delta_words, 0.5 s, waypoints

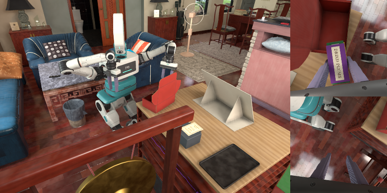R -231 671 1178, 0 100 0, 81 0 -59, 50. L 170 695 1333, -12 97 -20, -87 0 49, 54. Base. Camera 1680, 0 53 85, 100 0 0

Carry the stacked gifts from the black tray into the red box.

R right 0 tipaway 0 L left 60 down 30 near 100 cw 15 tipleft 1 close 3 B500500500
